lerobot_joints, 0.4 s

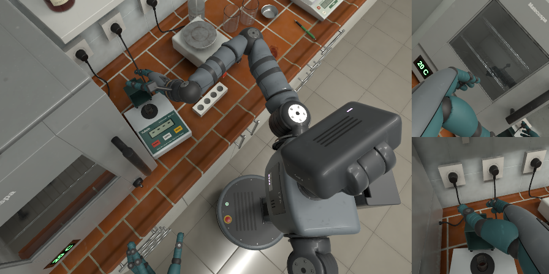R joints 101 75 -95 123 -137 86 -42, 495 -333 181, 63 15 -76, 25 -97 1, 46, tips 73 72 97, 26 131 108, 5 135 117, -15 85 121, -29 58 99. L joints 45 87 -50 130 61 4 111, 425 116 282, 15 -99 -1, -99 -15 -5, 96, tips 15 12 123, 21 -106 124, 4 -106 125, -13 -107 122, -28 -104 102. Torso joints 749. Camera 312 89 958, -2 -33 -94, -100 4 1
{"right_j1.pos": 100.6, "right_j2.pos": 75.1, "right_j3.pos": -94.8, "right_j4.pos": 123.2, "right_j5.pos": -137.4, "right_j6.pos": 86.5, "right_j7.pos": -42.3, "right_grip.pos": 48, "right_thumb_x.pos": 73.2, "right_thumb_y.pos": 72.1, "right_thumb_z.pos": 97.2, "right_index_x.pos": 26.3, "right_index_y.pos": 131.3, "right_index_z.pos": 108.4, "right_middle_x.pos": 5.4, "right_middle_y.pos": 135.0, "right_middle_z.pos": 117.2, "right_ring_x.pos": -14.8, "right_ring_y.pos": 85.1, "right_ring_z.pos": 121.1, "right_little_x.pos": -28.9, "right_little_y.pos": 57.7, "right_little_z.pos": 99.4, "left_j1.pos": 45.2, "left_j2.pos": 86.6, "left_j3.pos": -50.1, "left_j4.pos": 130.5, "left_j5.pos": 60.7, "left_j6.pos": 3.8, "left_j7.pos": 111.4, "left_grip.pos": 100, "left_thumb_x.pos": 15.0, "left_thumb_y.pos": 12.0, "left_thumb_z.pos": 123.1, "left_index_x.pos": 21.1, "left_index_y.pos": -105.6, "left_index_z.pos": 124.2, "left_middle_x.pos": 4.0, "left_middle_y.pos": -106.2, "left_middle_z.pos": 125.3, "left_ring_x.pos": -12.6, "left_ring_y.pos": -106.9, "left_ring_z.pos": 121.5, "left_little_x.pos": -28.1, "left_little_y.pos": -104.4, "left_little_z.pos": 102.2, "t1.pos": 749.0}

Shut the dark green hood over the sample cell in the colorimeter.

{"right_j1.pos": 100.6, "right_j2.pos": 75.1, "right_j3.pos": -94.8, "right_j4.pos": 123.1, "right_j5.pos": -137.4, "right_j6.pos": 86.5, "right_j7.pos": -42.3, "right_grip.pos": 20, "right_thumb_x.pos": 58.2, "right_thumb_y.pos": 94.2, "right_thumb_z.pos": 81.1, "right_index_x.pos": 20.3, "right_index_y.pos": 116.5, "right_index_z.pos": 116.8, "right_middle_x.pos": 3.7, "right_middle_y.pos": 122.5, "right_middle_z.pos": 119.2, "right_ring_x.pos": -17.2, "right_ring_y.pos": 131.7, "right_ring_z.pos": 107.8, "right_little_x.pos": -39.9, "right_little_y.pos": 113.1, "right_little_z.pos": 93.4, "left_j1.pos": 45.2, "left_j2.pos": 86.6, "left_j3.pos": -50.1, "left_j4.pos": 130.5, "left_j5.pos": 60.6, "left_j6.pos": 3.8, "left_j7.pos": 111.4, "left_grip.pos": 100, "left_thumb_x.pos": 15.0, "left_thumb_y.pos": 12.0, "left_thumb_z.pos": 123.1, "left_index_x.pos": 21.1, "left_index_y.pos": -105.6, "left_index_z.pos": 124.2, "left_middle_x.pos": 4.0, "left_middle_y.pos": -106.2, "left_middle_z.pos": 125.3, "left_ring_x.pos": -12.6, "left_ring_y.pos": -106.9, "left_ring_z.pos": 121.5, "left_little_x.pos": -28.1, "left_little_y.pos": -104.4, "left_little_z.pos": 102.2, "t1.pos": 749.0}
